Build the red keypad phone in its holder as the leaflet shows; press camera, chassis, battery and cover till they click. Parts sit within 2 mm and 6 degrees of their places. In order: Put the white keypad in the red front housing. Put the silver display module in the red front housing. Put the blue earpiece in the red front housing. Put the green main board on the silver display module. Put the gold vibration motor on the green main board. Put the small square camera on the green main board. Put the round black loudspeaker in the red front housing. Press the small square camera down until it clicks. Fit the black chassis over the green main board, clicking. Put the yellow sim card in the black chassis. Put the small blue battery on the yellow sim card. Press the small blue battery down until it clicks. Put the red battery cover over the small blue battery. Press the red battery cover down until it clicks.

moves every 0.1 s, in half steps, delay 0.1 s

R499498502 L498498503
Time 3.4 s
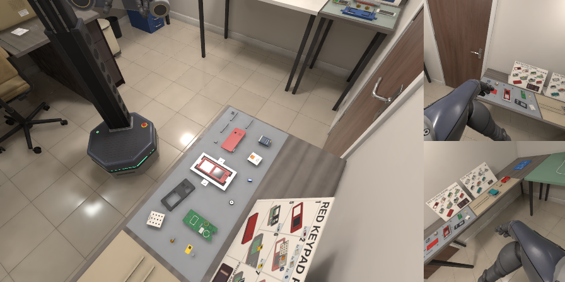C555 R320611361579556526511529405096t515488623i521606624m504606625r487607622l472604602e256638414 L430577432494566425400498506096t515512623i521394624m504394625r487393622l472396602e438602511

B502500502
B507502506
B514504513
R501502498 B521505519
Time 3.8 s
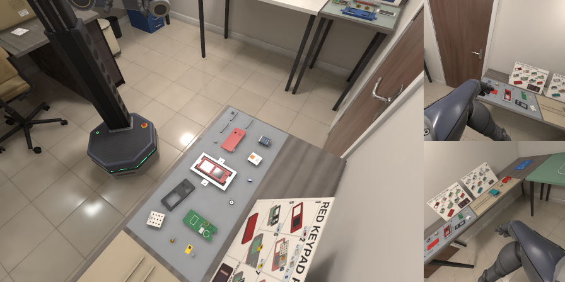C555 R322610360579556527512529405096t515488623i521606624m504606625r487607622l472604602e257638412 L431576433495566425400498505096t515512623i521394624m504394625r487393622l472396602e438602511

L503502495 B528506525
B534508531
B539510537
B544512541
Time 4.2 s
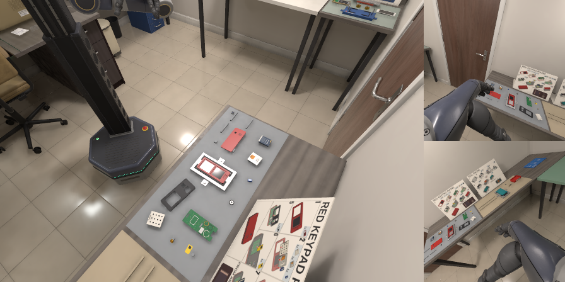C555 R340611348576556534520529407096t515488623i521606624m504606625r487607622l472604602e268638397 L441577429501566425400498496096t515512623i521394624m504394625r487393622l472396602e442602509

B549514545
B553515549
B556515552
B558516554
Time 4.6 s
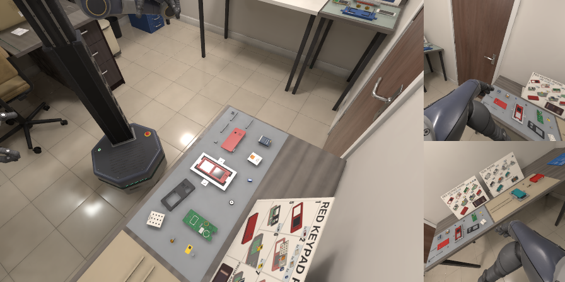C555 R371611332570556544533529410096t515488623i521606624m504606625r487607622l472604602e292638372 L460577428512566426402498482096t515512623i521394624m504394625r487393622l472396602e448602506

B559517555
B560517556
B561517556
B560517556
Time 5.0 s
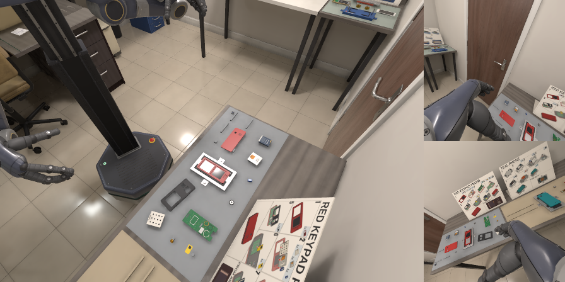C555 R411611320562556556548529417096t515488623i521606624m504606625r487607622l472604602e326638345 L482577429525566429406498466096t515512623i521394624m504394625r487393622l472396602e457602505

B558516555
B556515552
B553514549
B549513546
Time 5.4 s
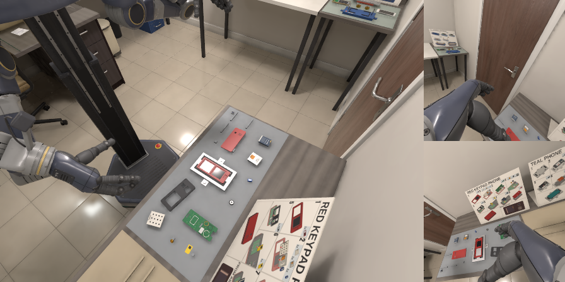C555 R450611314551556565561530427096t515488623i521606624m504606625r487607622l472604602e363638325 L503577433536566434413498451096t515512623i521394624m504394625r487393622l472396602e465602504

B545512542
B540511537
B534509531
B528507526
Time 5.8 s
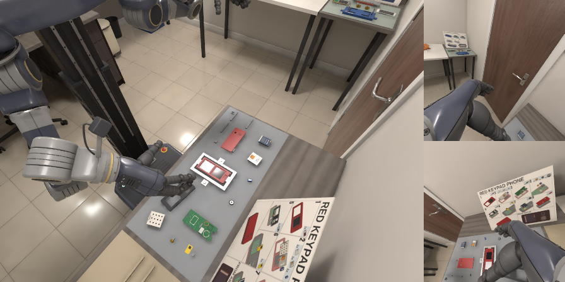C555 R481611314543556571570530435096t515488623i521606624m504606625r487607622l472604602e394638314 L518577440544566439420498440096t515512623i521394624m504394625r487393622l472396602e472602505

B522505520
B515504514
B508502508
hold
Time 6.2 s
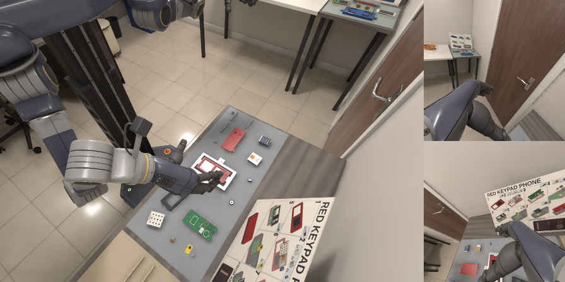C555 R494611316539556573573530439096t515488623i521606624m504606625r487607622l472604602e410638310 L524577443547566442423498436096t515512623i521394624m504394625r487393622l472396602e475602506

hold
hold
hold
hold
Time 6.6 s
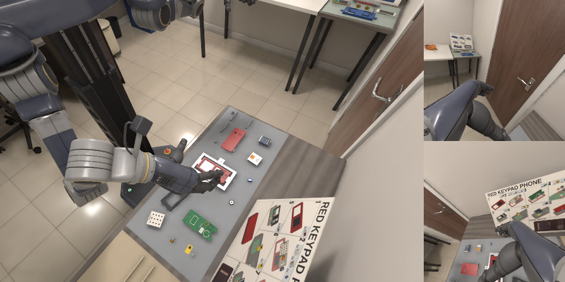C555 R494610316539556573573529439096t515488623i521606624m504606625r487607622l472604602e411638310 L523577443548566442424498436096t515512623i521394624m504394625r487393622l472396602e475602506

hold
hold
hold
hold
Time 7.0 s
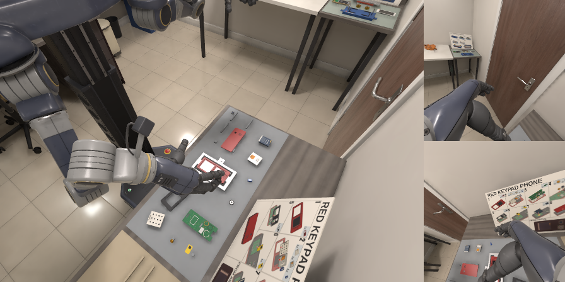C555 R494611316539556573573529439096t515488623i521606624m504606625r487607622l472604602e411638310 L524577443547566442424498436096t515512623i521394624m504394625r487393622l472396602e475602506

Ri499500500m500495500r500499500
Ri497500500m500471496r500482501l500495503
Ri495500500m501446477r501452490l503467506
Ri495500500m502446460r502437461l507440489
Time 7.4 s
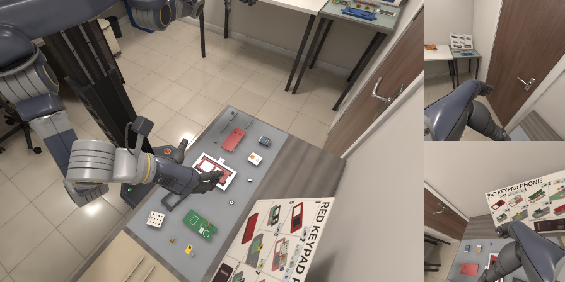C555 R494611316539556573573529439094t515488623i519606624m504588624r487596623l472601604e411638310 L524577443547566442424498436096t515512623i521394624m504394625r487393622l472396602e475602506

Rm502467455r502455449l507442460
Rm501489470r502481459l502469454
Rr501497482l501494468
Rr500499496l501500491
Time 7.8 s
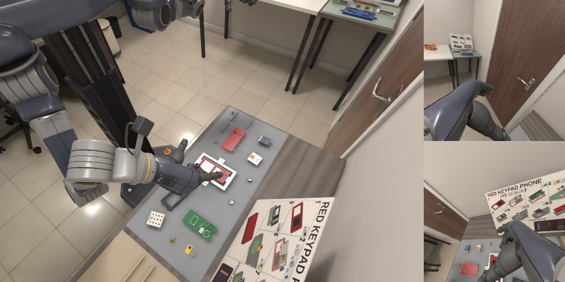C555 R494611316539556573573529439072t515488623i515605624m506544576r490540572l478538567e411638310 L524577443547566442424498436096t515512623i521394624m504394625r487393622l472396602e475602506

Rr500500495l501500496
hold
Rl500500498 Lm500503500
Rl500500499 Li498500500m500520498r500513502l500503502
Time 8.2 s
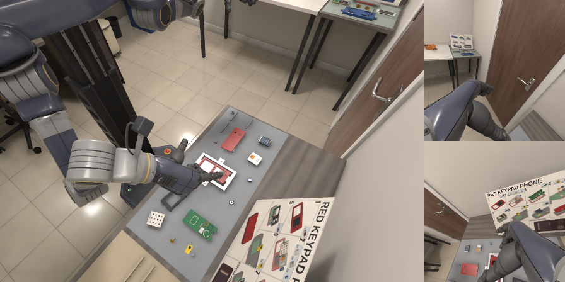C555 R494611316539556573573529439072t515488623i515605624m506544575r490540567l479539560e411638310 L524577443547566442424498436096t515512623i521394624m504394625r487393622l472396602e475602506

Li496500500m500547483r501546492l502524507
Li495500500m502556459r502562468l506556494
Lm502541454r502551450l507562465
Li498500500m502517466r501521456l504540454
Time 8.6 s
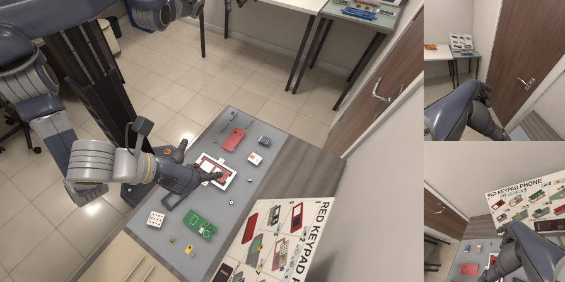C555 R494611316539556573573529439072t515488623i515605624m506544575r490540566l479539559e411638310 L524577443547566442424498436075t515512623i517395624m505448598r488449604l476437606e475602506

Lr501505477l502511463
Ll501500487
Lr501500498l500499496
Lr500500498l500499498
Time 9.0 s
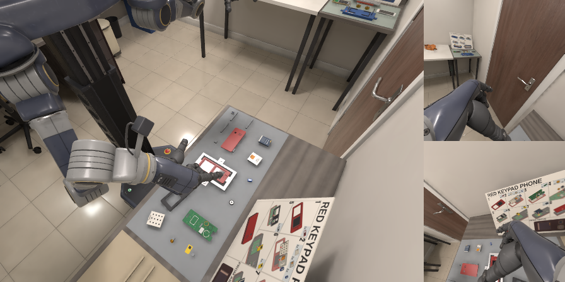C555 R494611316539556573573529439072t515488623i515605624m506544575r490540566l479539559e411638310 L524577443547566442424498436071t515512623i516395624m506457575r490460569l478462561e475602506

Lr500500498
Lr500500498
Lr500500498
Lr500500498
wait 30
R486504495496506502500t500502500i500496501 L498504492503508499500t500498500i500501500
R471512490491512503500t500510501i500485501 L501510481504516501500t500490501i499509501
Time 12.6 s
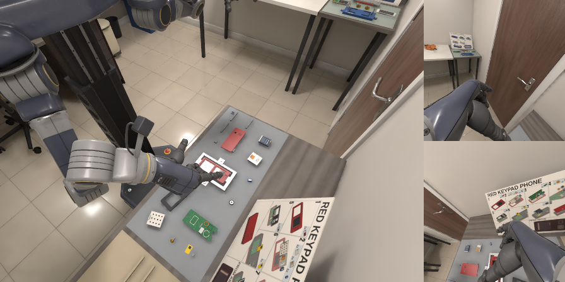C555 R494611316539556573573529438072t515488623i515605624m506544575r490540566l479539559e411638310 L524577443547566442423498436071t515512623i516395624m506457575r490460566l478461560e475602506

R457520485487518505500t500512501i500483498 L504520473506522499500t500488501i500511501
R450528481483524508500t500513499i500486494 L505528467507528500500t500487499i500515496
R448538481480526511500t500512493i500488484 L505536465508532498500t500488493i500514490
R446548480479526512500t500513486i500496492 L505542465508532498500t500487486i500513485
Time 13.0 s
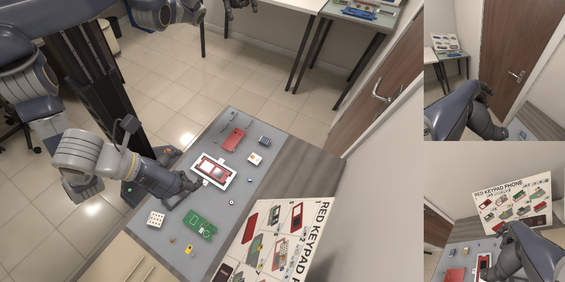C555 R485617312546566559561525425048t515502624i515586621m506544575r490540566l479539559e406642313 L525582436535569437412501452049t515498624i515410623m506457575r490460566l478461560e477608503

R446554480481526514500t500510486i500497492 L505546465508532498500t501487492i500505499m500500499l500500499
R448556481483526515500t500507496i500496497m500500499 L507550466509534497500t500484496i501514497m500500497r500499498l501500498e483560469
R451558483483528515500t500509502i502487494m500500497r500500498l500501498 L507552466508534496500t500498495i500501496m500499500r500499500l501500500e482566459
R454562483484528516500t500500498i500499499m501500500r500501500l501500500 L505554467508532496500t500494495i501507495m500500499r500500499l500500499e490574440
